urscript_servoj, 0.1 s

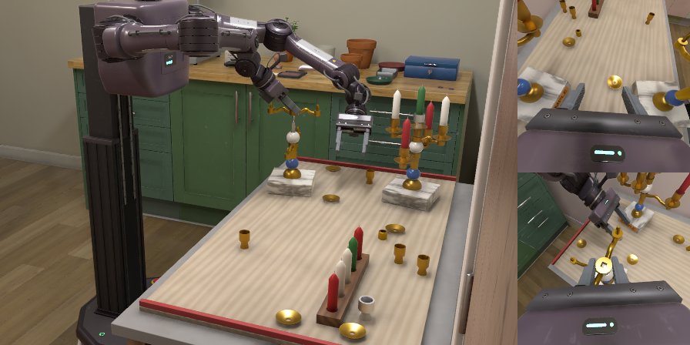R joints 98 17 -100 112 -54 -34 -39, 486 111 274, 57 42 -70, 60 -80 0, 29. L joints 84 31 -114 49 -28 52 -129, 663 150 151, 9 -75 -66, -99 -12 0, 70. Torso joints 758. Base. Camera 1027 -1627 729, -33 88 -34, 93 36 1
servoj([1.7108, 0.2972, -1.7368, 1.9589, -0.9428, -0.5854, -0.6808]) # right
rq_move(188) # right
servoj([1.4641, 0.5412, -1.9902, 0.8605, -0.4961, 0.9047, -2.2539]) # left
rq_move(93) # left
set_torso([0.758])
set_base([0.000, 0.000, 0.0000])

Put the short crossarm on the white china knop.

servoj([1.6850, 0.2967, -1.7629, 1.9520, -0.9032, -0.6141, -0.7099]) # right
rq_move(207) # right
set_base([0.000, 0.000, -0.0001])
